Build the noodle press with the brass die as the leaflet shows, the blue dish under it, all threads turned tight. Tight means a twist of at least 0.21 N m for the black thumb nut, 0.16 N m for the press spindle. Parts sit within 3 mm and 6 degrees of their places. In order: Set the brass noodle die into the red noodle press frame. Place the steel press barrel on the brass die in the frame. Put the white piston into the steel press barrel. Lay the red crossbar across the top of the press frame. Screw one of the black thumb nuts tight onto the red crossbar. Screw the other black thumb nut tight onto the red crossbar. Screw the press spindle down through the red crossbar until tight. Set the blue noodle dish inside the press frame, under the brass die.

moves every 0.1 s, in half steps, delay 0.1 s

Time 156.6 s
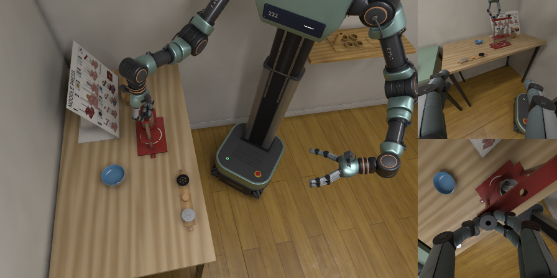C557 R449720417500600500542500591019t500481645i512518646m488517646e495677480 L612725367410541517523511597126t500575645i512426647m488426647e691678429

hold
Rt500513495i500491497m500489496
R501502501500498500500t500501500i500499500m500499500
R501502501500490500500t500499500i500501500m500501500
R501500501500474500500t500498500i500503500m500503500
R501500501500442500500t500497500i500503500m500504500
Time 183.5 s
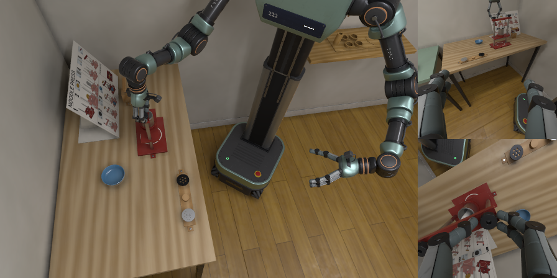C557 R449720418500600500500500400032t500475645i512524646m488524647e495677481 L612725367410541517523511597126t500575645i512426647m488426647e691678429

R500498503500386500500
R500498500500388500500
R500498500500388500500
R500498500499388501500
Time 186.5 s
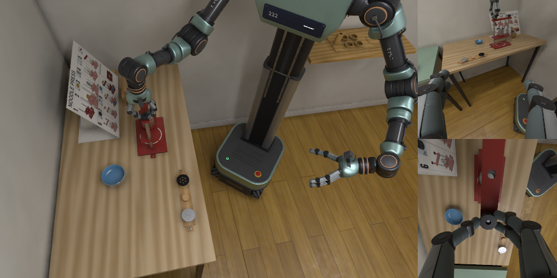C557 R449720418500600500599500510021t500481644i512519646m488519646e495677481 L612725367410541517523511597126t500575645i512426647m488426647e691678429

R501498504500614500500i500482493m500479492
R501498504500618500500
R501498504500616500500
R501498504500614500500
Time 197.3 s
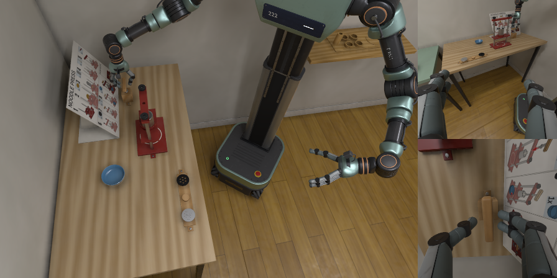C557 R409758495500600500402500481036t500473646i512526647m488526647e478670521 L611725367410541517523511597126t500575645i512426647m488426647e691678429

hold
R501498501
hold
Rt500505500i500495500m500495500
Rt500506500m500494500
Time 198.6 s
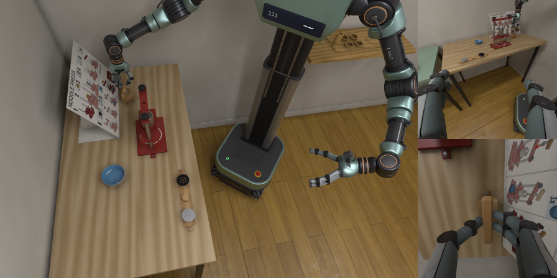C557 R409759495500600500402500481015t500484647i512516647m488516648e478670520 L611724367410541517523511597126t500575645i512426647m488426647e691678429

Rt500526486i500483492m500480491
Rt500527485i500481491m500479490
R503494500t500526486i500481492
R503480500m500479490
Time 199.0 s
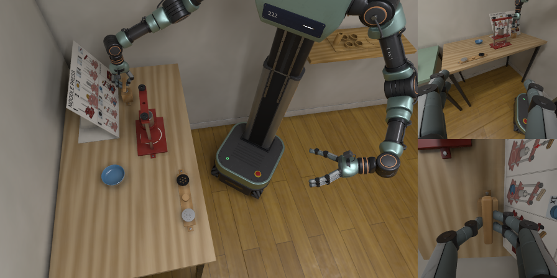C557 R409759495500600500402500481012t500486645i512515646m488515647e478670521 L611724367410541517523511597126t500575645i512426647m488426647e691678429

R501462501
R501448504
R503440503
R503438500
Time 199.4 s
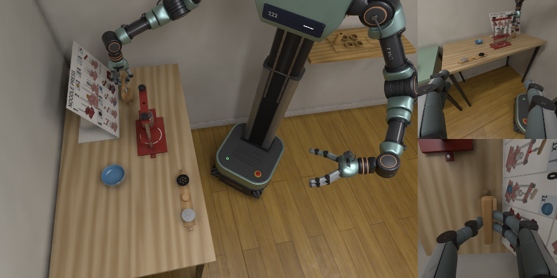C557 R409753495500600500402500481012t500486645i512515646m488515647e478669526 L611724367410541517523511597126t500575645i512426647m488426647e691678429

R504440496
R509448486497498500500
R512462480497496500500
R512474480
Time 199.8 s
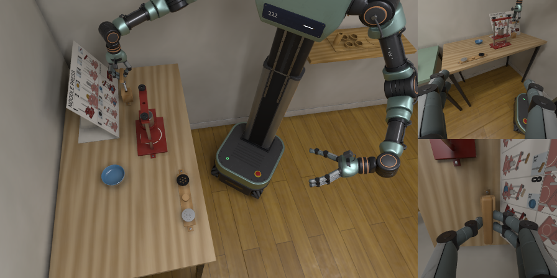C557 R409742494499600500402499481012t500486645i512515646m488515647e477665533 L611724367410541517523511597126t500575645i512426647m488426647e691678429

R507484487499498501500
R506490494
hold
hold
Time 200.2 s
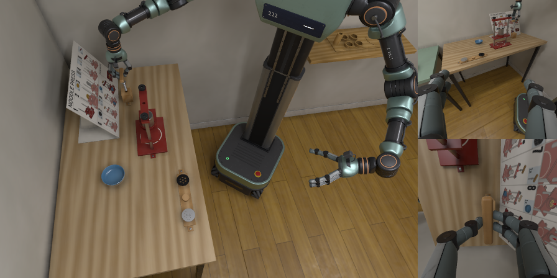C557 R411738491499600499402498479012t500486645i512515646m488515647e476664535 L611724367410541517523511597126t500575645i512426647m488426647e691678429

hold
B500501499
B501505492
B503514480
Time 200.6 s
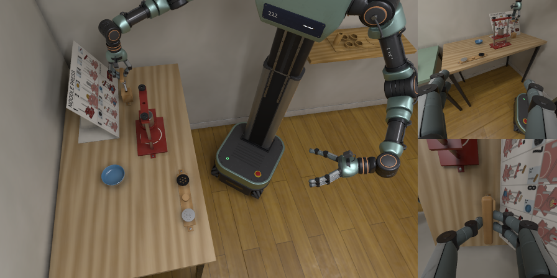C557 R411738491499600499402499479012t500486645i512515646m488515647e476664535 L611724367411541517524511596126t500575645i512426647m488426647e691678429

B507525464
R506494497500500500500 B510535451
B512543439
B513548432
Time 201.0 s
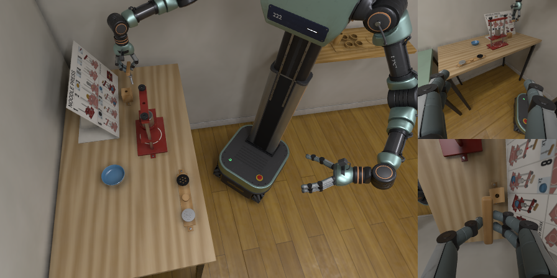C557 R418739505499600499400499490012t500486645i512515646m488515647e487664540 L604724359413541527534512593126t500575645i512426647m488426647e690678414

B515552425
B516552425
B516551424
B515548429
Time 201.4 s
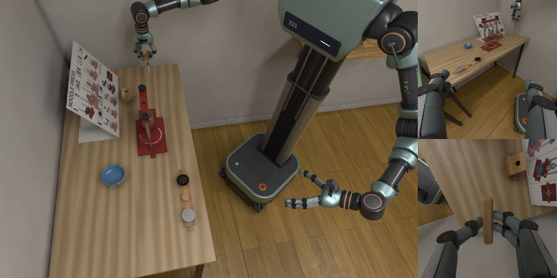C557 R442738528499600499401499514012t500486645i512515646m488515647e518664547 L587724343422541547555511582126t500575645i512426647m488426647e682679373

B512542438
B510535449
B507526462
B504516476
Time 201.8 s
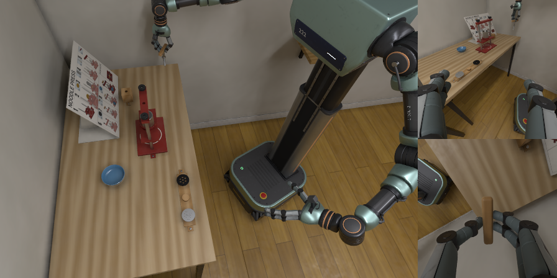C557 R457738539498600499404499528012t500486645i512515646m488515647e534664548 L575725335429541558567511574126t500575645i512426647m488426647e675679355

hold
hold
hold
hold
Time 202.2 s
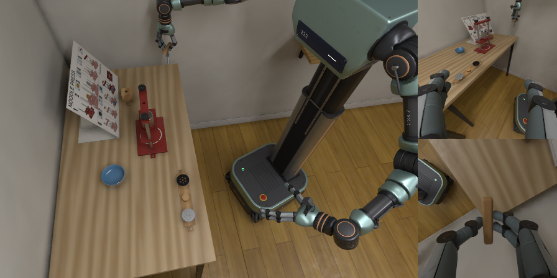C557 R460738543499600499405499531012t500486645i512515646m488515647e539664548 L572724335431541559569511572126t500575645i512426647m488426647e672678349

hold
hold
R502482480499498502500
R496468463499496504500
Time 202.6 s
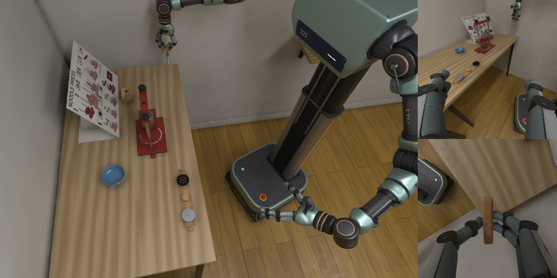C557 R460738542499600499405499531012t500486645i512515646m488515647e539664548 L572725335431541559569511572126t500575645i512426647m488426647e672678349

R489452445498492506500
R487442430496490505500
R483436414496488505500
R480438409496488505500
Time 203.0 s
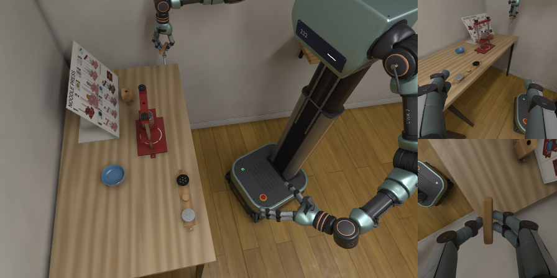C557 R457727527495600497403495524012t500486645i512515646m488515647e538664546 L572724335431541559569511572126t500575645i512426647m488426647e672678349

R476440408498488506500
R474442409498488506500
R474444409499488504500
R474444409499488504500
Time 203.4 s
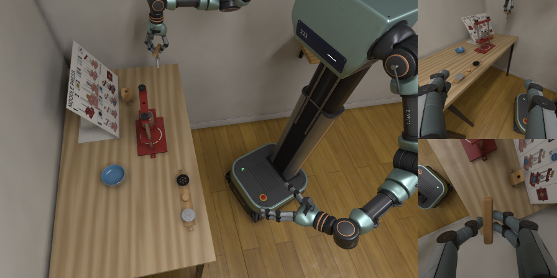C557 R451715508491600496401492515012t500486645i512515646m488515647e532668535 L572725335431541559569511572126t500575645i512426647m488426647e672678349

R475444407499488504500
R478446409499488502500
R479444405499486502500
R479444405501486502500
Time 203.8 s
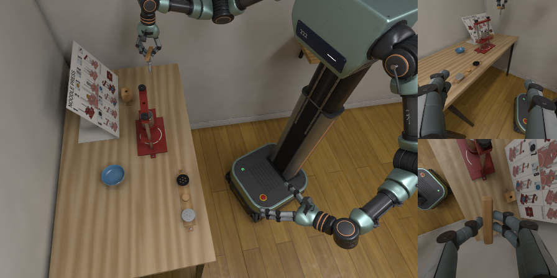C557 R446704489490599494401491507012t500486645i512515646m488515647e524669517 L572724335431541559569511572126t500575645i512426647m488426647e672678349

R481446405502488501500
R484448404502488499500
R490450404502488499500
R493452400502488499500
